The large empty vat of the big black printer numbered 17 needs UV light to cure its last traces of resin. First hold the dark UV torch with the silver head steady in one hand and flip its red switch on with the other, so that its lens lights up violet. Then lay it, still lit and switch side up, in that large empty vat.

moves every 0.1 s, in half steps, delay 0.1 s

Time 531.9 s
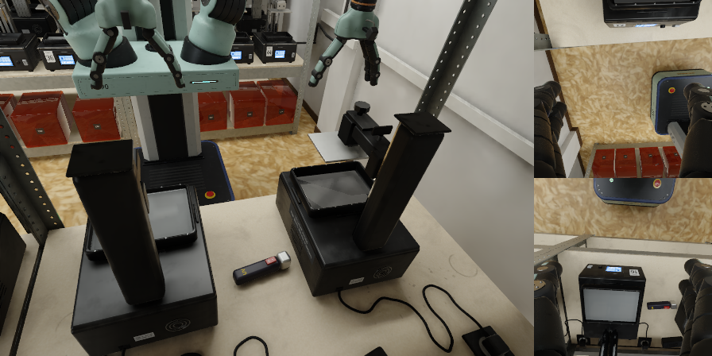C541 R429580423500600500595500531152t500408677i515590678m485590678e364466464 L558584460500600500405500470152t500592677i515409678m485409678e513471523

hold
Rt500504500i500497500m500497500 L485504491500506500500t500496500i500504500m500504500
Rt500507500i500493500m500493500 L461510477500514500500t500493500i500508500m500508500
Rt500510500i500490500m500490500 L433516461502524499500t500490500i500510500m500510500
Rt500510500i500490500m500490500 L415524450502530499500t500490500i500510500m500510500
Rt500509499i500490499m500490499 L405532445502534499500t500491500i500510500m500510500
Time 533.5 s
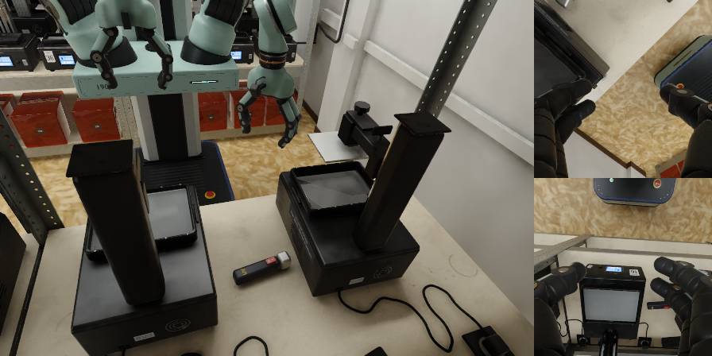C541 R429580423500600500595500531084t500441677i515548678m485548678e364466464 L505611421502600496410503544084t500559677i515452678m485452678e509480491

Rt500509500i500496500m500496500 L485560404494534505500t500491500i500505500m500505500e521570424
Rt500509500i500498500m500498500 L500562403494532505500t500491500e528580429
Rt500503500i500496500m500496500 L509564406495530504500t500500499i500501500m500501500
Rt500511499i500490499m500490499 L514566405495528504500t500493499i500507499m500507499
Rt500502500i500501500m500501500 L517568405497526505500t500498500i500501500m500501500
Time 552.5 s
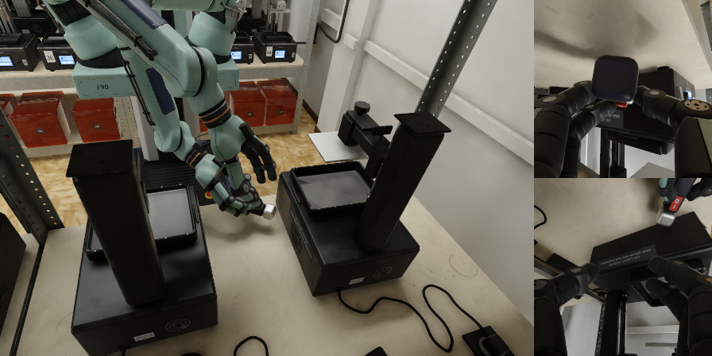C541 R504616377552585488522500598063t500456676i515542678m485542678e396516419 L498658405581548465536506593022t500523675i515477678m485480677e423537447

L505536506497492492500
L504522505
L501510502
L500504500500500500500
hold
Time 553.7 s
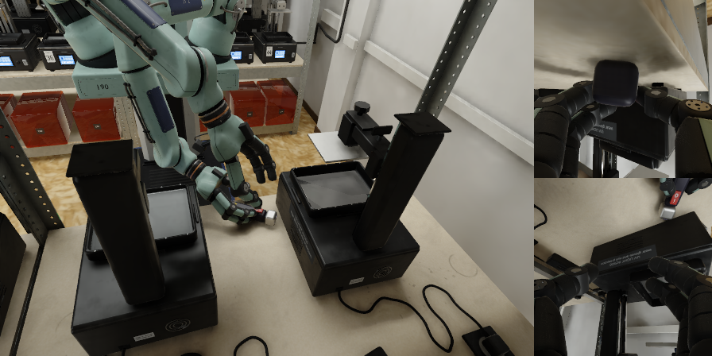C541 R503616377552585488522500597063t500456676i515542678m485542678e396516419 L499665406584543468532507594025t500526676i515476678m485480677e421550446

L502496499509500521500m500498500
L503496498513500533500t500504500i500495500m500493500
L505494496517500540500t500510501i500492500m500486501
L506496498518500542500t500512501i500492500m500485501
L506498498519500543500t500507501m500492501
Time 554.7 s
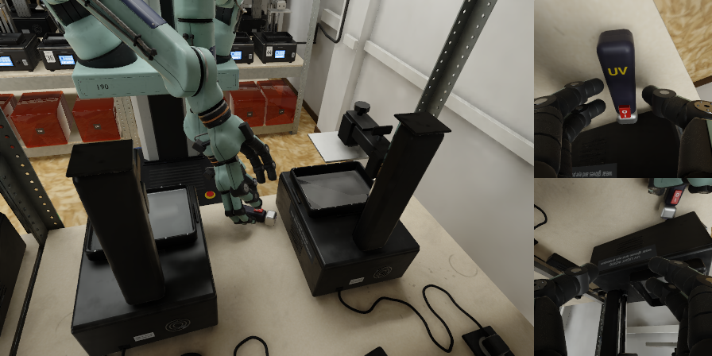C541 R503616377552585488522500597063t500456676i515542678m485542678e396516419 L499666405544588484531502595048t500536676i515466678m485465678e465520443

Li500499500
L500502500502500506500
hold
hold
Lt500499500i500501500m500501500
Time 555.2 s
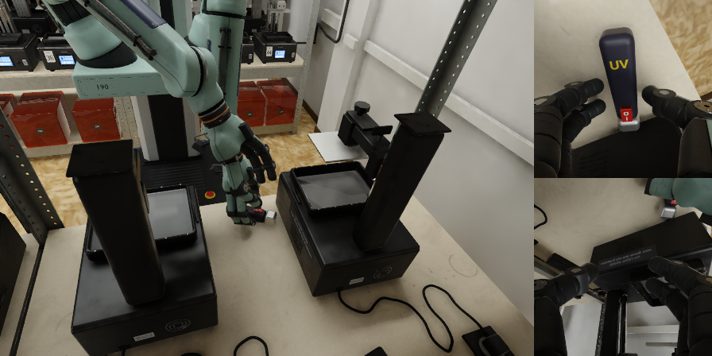C541 R503616377552585488522500597063t500456676i515542678m485542678e396516419 L499666405532594489531500595048t500536676i515466678m485465678e479518445

Lt500496500i500504500m500505500
Lt500496500
Lt500496500i500505500m500505500
Lt500496500i500505500m500505500
Lt500496500m500505500
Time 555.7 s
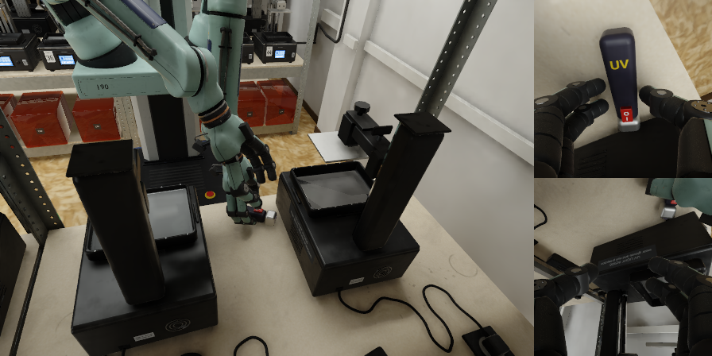C541 R503616377552585488522500597063t500456676i515542678m485542678e396516419 L499666405532594489531501595040t500532676i515469678m485470678e479518445

Lt500496500i500505500m500505500
Lt500501500m500505500
Lt500501500i500505500m500505500
Li500505500m500505500
Lm500499500
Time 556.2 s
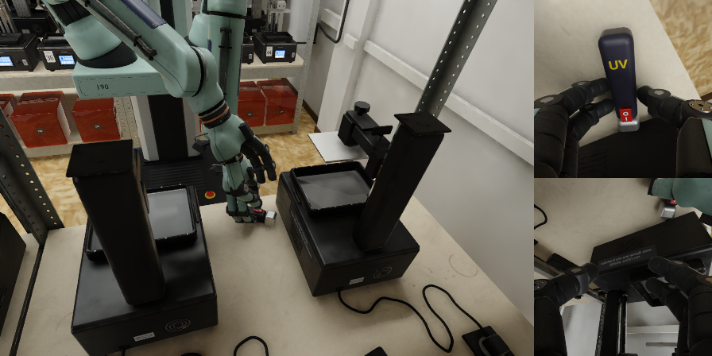C541 R503616377552585488522500597063t500456676i515542678m485542678e396516419 L499666405532594489531500595031t500530676i515475678m485477678e479518445

Li500505500m500499500
Li500501500m500501500
Lt500491498i500506498m500508498
Lt500481494i500514495m500516495
Lt500474490i500520492m500520492
L500498500500502497500t500477491i500518493m500518493
L499484496496508488500t500483494i500514495m500515495
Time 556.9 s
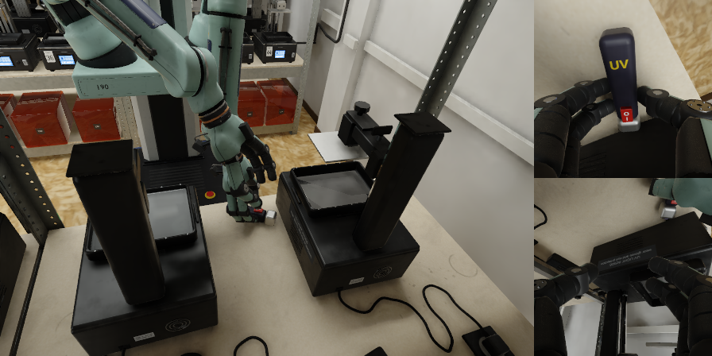C541 R503616377552585488522500597063t500456676i515542678m485542678e396516419 L499666405532594489531500595026t500527676i515478677m485480678e479518445

L497470490491516476500i500514496
L494472489488518469500t500482493i500515495
L494484492485514466500t500479492i500517494m500518493
L497492492484512464500t500475490i500520492m500521492
L498502494480508459500
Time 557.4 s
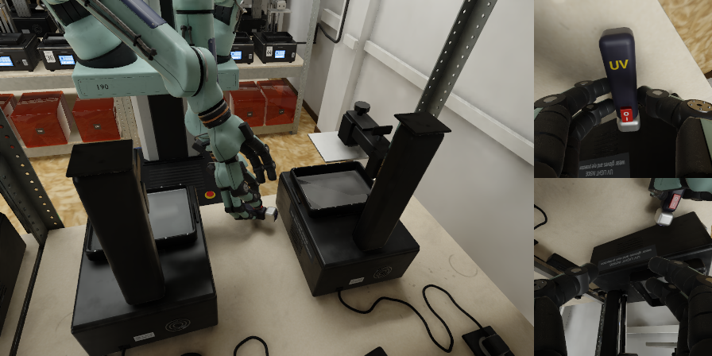C541 R503616377552585488522500597063t500456676i515542678m485542678e396516419 L499661403548585478542500591026t500527676i515478678m485480678e457518445

L498512497477504455500i500520493
L498518497477502455500e391602497
L499520498477502455500e398614504
L500518500479502461500
L498514501485500471500
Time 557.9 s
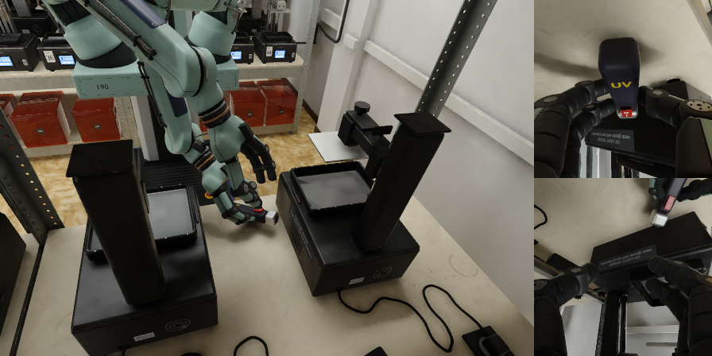C541 R503616377552585488522500597063t500456676i515542678m485542678e396516419 L500663401574556462546500589025t500527676i515479677m485480678e431539444

R502496499 L498498501492502483500
R506490495 L498474504498504497500
R512482493 L495446507502508506500
R515478490 L488418507505510509500
R510484500 L483402501507506512500e502380532
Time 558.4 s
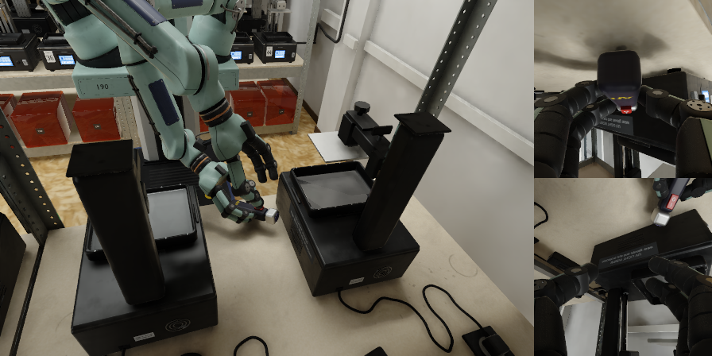C541 R505614376552585488522500597063t500456676i515542678m485542678e397516419 L499659402578546457548500587025t500527676i515479677m485479678e423543446

R495498517500502500500 L486398488510498515500e496380544
R485512530 L488406482511492517500e506390543
R484516531 L487424480510492515500
R487514526 L489448483507494512500
R489512519 L493476491
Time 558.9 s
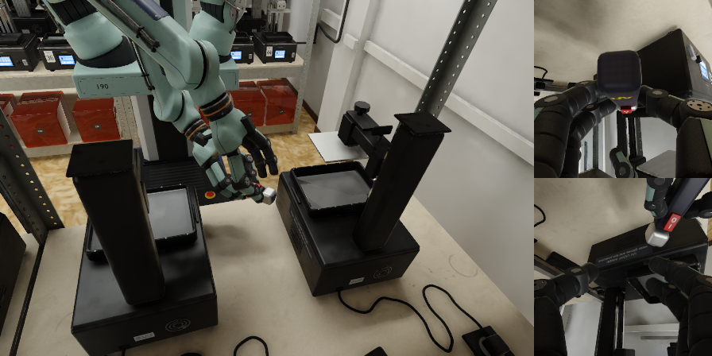C541 R504614380552585488523500597063t500456676i515542678m485542678e396513421 L495636399571559461548500588025t500527676i515479678m485479678e425514456

R493506511 L498494497
R497502505 L500500500500500500500
hold
hold
hold
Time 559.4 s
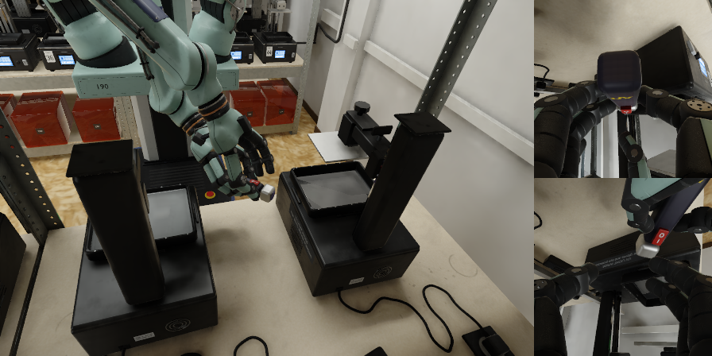C541 R502616383552585488523500597063t500456676i515542678m485542678e396511421 L495633398570562463547500588025t500527676i515479678m485479678e428509457

R500514503
R499526506
R499530506
R500526503
R501522502
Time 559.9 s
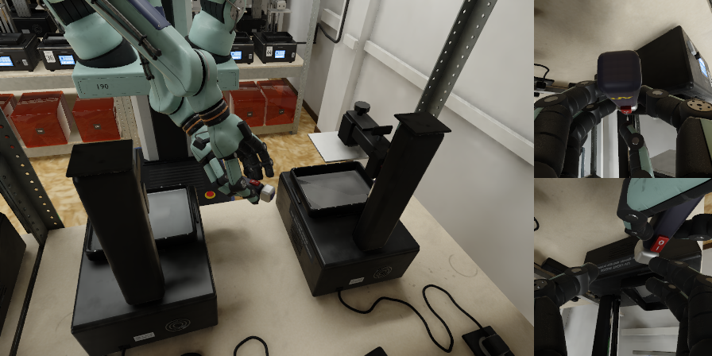C541 R502620384552585488523500597063t500456676i515542678m485542678e397513421 L495633398570561463547500588025t500527676i515479678m485479678e428509457

R501516502
R500510500
R500502500 L499496498500500500500
R498482501
R497462502i500501501
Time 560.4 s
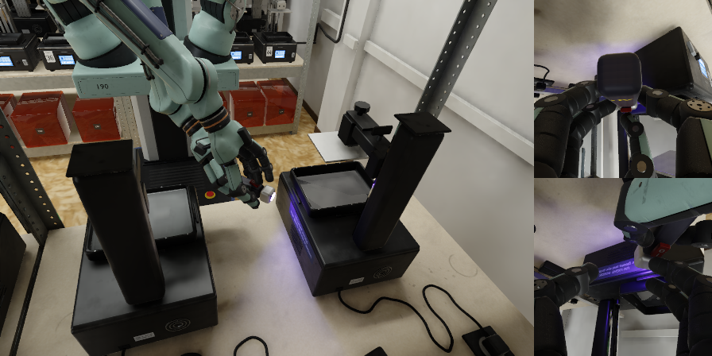C541 R502623384552585488523500597063t500456676i515542678m485542678e398515420 L494633398569562463547500588025t500527676i515479677m485479678e428509456

R498466501
hold
hold
hold
hold
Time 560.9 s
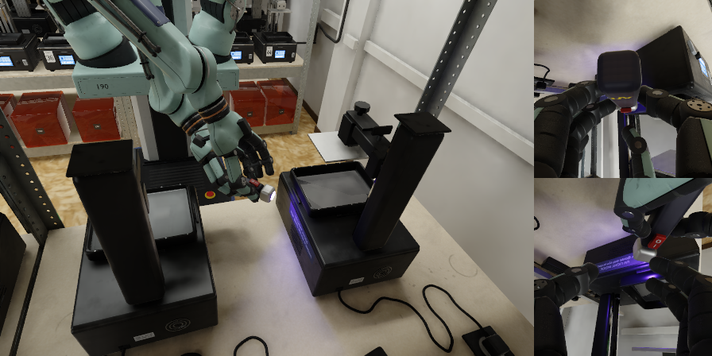C541 R502618384552585488523500597064t500456676i515543678m485542678e396512421 L494633398569562463547500588025t500527676i515479678m485479678e428509457

R488476494499502498500
R474452490498506494500
R458426485495508491500
R451414483496510488500 L503496500500498500500
R447408481496512488500 L515482496498488494500
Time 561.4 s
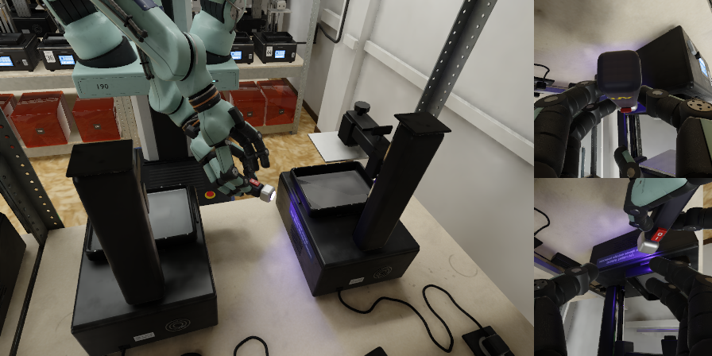C541 R497609382554583484526501596064t500456676i515543678m485542678e390505423 L494633398570562463547500588025t500527676i515479678m485479678e428509457

R445408482496512488500 L528464490497476490500
R441410480494512489500 L544448488496464485500
R440412479493512488500 L558440487498458484500
R437416481493514488500 L575450491499458486500
R431420484494514489500 L586462496500464484500
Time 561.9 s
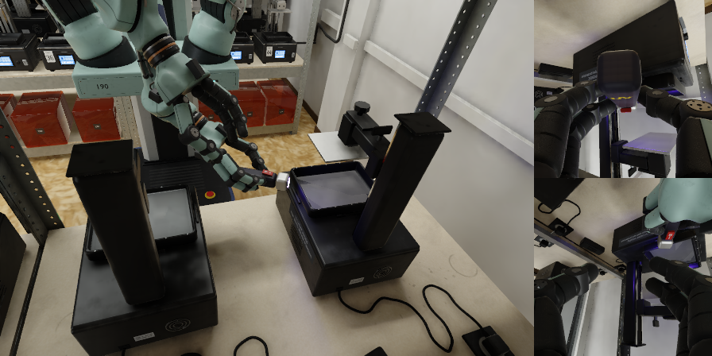C541 R482585377561575474537502593064t500456676i515543678m485542678e372488431 L504623396582554480525499597025t500527676i515479678m485479678e432510455

R426424487494514489500 L598474504499470480500t500476491i500518494m500522491
R419430488493516491500 L603480507498476478500
R413440493494516492500 L601486512498484478500
R406450498496516495500 L595490517499492480500
R397468502497518500500 L581494515501496482500
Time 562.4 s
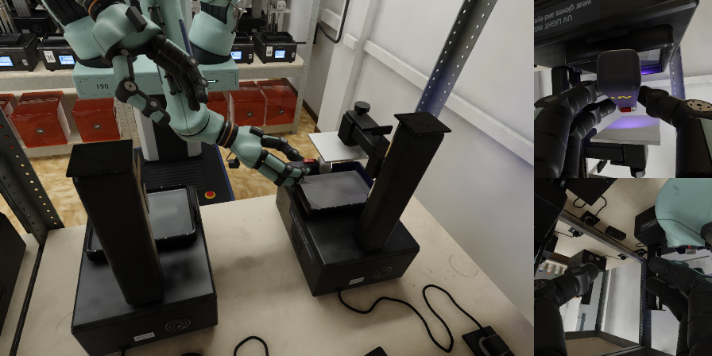C541 R462565373563567460550504586064t500456676i515543678m485542678e355475445 L529616398592540502499498600025t500527676i515479678m485479678e441519447

R395484509501518504500 L570500514499494486500
R399502514506516511500 L562510510500492490500
R402518512512516516500 L552520507499490493500
R421526509514512517500 L545534505500484500500
R445526508512508516500 L538546506500482510500
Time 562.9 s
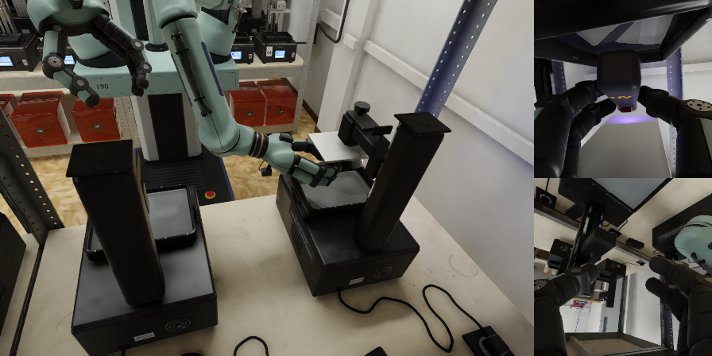C541 R435562375553571453563505578064t500456676i515543678m485542678e342468460 L547617401595529509491498600025t500527676i515479678m485480678e447529441

R473518504e504498505 L525544503498484520500
L511536501496488527500
R501500502501500502500 L502522499494490528500
L498516497494494528500
L496512495496498521500
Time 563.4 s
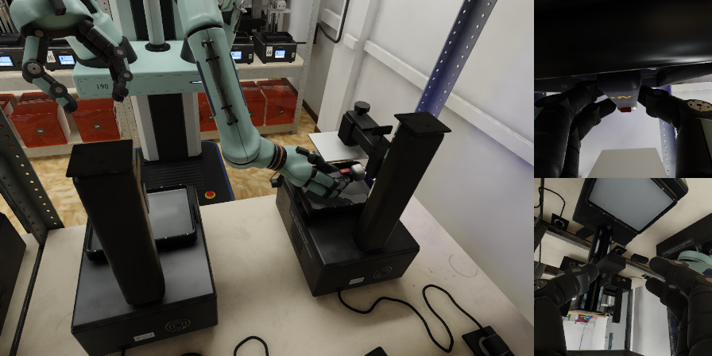C541 R427566376546577455565505576064t500456676i515543678m485542678e342468462 L553627402587544521478497597025t500527676i515479678m485480678e462531439

L496506498497498512500
L496502498498500507500
hold
hold
L500502500t500482493i500514495m500517493
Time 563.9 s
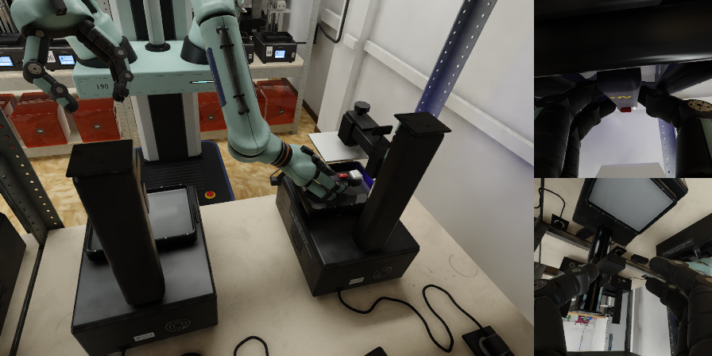C541 R428566376546577456565505576064t500456676i515543678m485542678e342468462 L552629401581554521477497597025t500527676i515479678m485480678e467526441

L497502500t500494498i500505498m500506498
Lt500501500i500499500m500499500
L497500500
L496500498i500499500m500499500
L494496499t500500499i500499500m500499500
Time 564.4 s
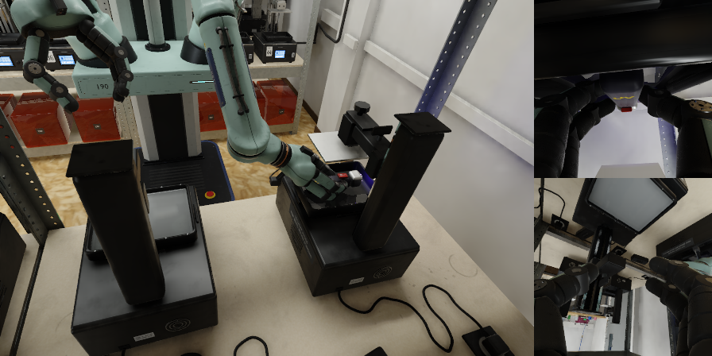C541 R428566376546577456565505576064t500456676i515543678m485542678e342468462 L551629401581554521477497597029t500530676i515478678m485478678e467526441

L490480497502498493500t500502500i500497500m500497500
L486464496504498486500t500507500i500491500m500492500
L480458488503500485500t500510501i500487500m500487500
L474458483502500486500t500507500i500490500
L459464477501502489500t500503500i500495500m500494500
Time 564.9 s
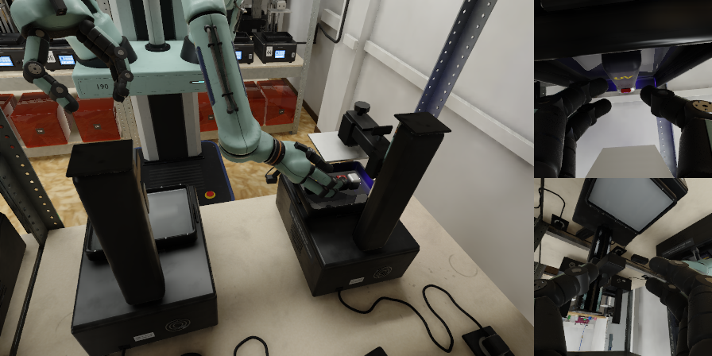C541 R427566376546577456565505576064t500456676i515543678m485542678e342468462 L548623400585548522476497597043t500536676i515469678m485471678e462526441

L442470475502504493500t500499500
L425472486500504503500t500498500
L416470503499502511500
L415464532497498518500
L421462552497496522500
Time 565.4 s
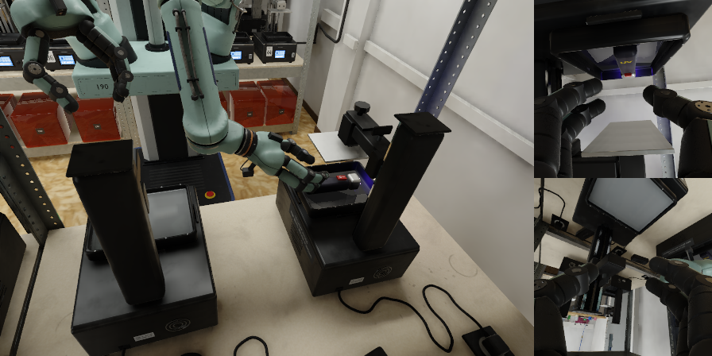C541 R428566376546577456565505576064t500456676i515543678m485542678e342468462 L532615396586547520479498598050t500537676i515464678m485465678e451521444

L442462556496496521500
L462470545497496515500
L483482526499496508500
L493494511
hold
